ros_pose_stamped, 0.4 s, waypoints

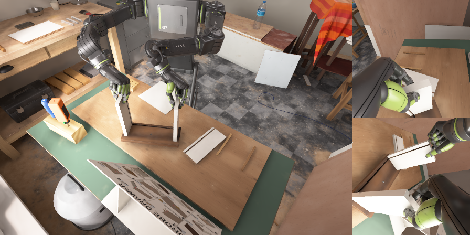R 673 -77 1065, 46 3 -89, -10 99 -2, 1, tips 16 37 123, 16 60 125, 7 45 62, -10 43 56, -22 42 51. L 650 150 1067, 41 6 -91, 16 -99 1, 2, tips 15 -34 124, 16 -57 125, 7 -45 63, -10 -43 56, -22 -42 51. Base. Camera 1178 258 1594, -66 -14 -74, -22 98 1
right_pose: {position: {x: 0.6730, y: -0.0774, z: 1.0654}, orientation: {x: -0.051, y: 0.970, z: 0.003, w: 0.236}}
right_gripper: {position: 0.0007}
right_thumb: {thumb_x: 0.0160, thumb_y: 0.0370, thumb_z: 0.1231}
right_index: {index_x: 0.0157, index_y: 0.0598, index_z: 0.1248}
right_middle: {middle_x: 0.0067, middle_y: 0.0454, middle_z: 0.0623}
right_ring: {ring_x: -0.0098, ring_y: 0.0425, ring_z: 0.0561}
right_little: {little_x: -0.0221, little_y: 0.0418, little_z: 0.0512}
left_pose: {position: {x: 0.6498, y: 0.1504, z: 1.0668}, orientation: {x: -0.974, y: -0.078, z: -0.213, w: 0.013}}
left_gripper: {position: 0.0020}
left_thumb: {thumb_x: 0.0153, thumb_y: -0.0341, thumb_z: 0.1238}
left_index: {index_x: 0.0160, index_y: -0.0568, index_z: 0.1254}
left_middle: {middle_x: 0.0067, middle_y: -0.0453, middle_z: 0.0628}
left_ring: {ring_x: -0.0103, ring_y: -0.0430, ring_z: 0.0561}
left_little: {little_x: -0.0220, little_y: -0.0419, little_z: 0.0507}
base: {forward: 0.0000, left: 0.0000, turn_left: 0.000}

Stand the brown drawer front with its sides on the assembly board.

right_pose: {position: {x: 0.6510, y: -0.0810, z: 1.0623}, orientation: {x: -0.051, y: 0.958, z: 0.003, w: 0.281}}
right_gripper: {position: 0.0000}
right_thumb: {thumb_x: 0.0200, thumb_y: 0.0730, thumb_z: 0.1030}
right_index: {index_x: 0.0247, index_y: 0.0198, index_z: 0.0998}
right_middle: {middle_x: 0.0066, middle_y: 0.0455, middle_z: 0.0623}
right_ring: {ring_x: -0.0099, ring_y: 0.0420, ring_z: 0.0567}
right_little: {little_x: -0.0216, little_y: 0.0412, little_z: 0.0513}
left_pose: {position: {x: 0.6278, y: 0.1507, z: 1.0646}, orientation: {x: -0.963, y: -0.077, z: -0.258, w: 0.012}}
left_gripper: {position: 0.0000}
left_thumb: {thumb_x: 0.0227, thumb_y: -0.0732, thumb_z: 0.1020}
left_index: {index_x: 0.0259, index_y: -0.0148, index_z: 0.0967}
left_middle: {middle_x: 0.0066, middle_y: -0.0445, middle_z: 0.0635}
left_ring: {ring_x: -0.0106, ring_y: -0.0424, ring_z: 0.0560}
left_little: {little_x: -0.0215, little_y: -0.0414, little_z: 0.0510}
base: {forward: 0.0000, left: 0.0002, turn_left: 0.000}
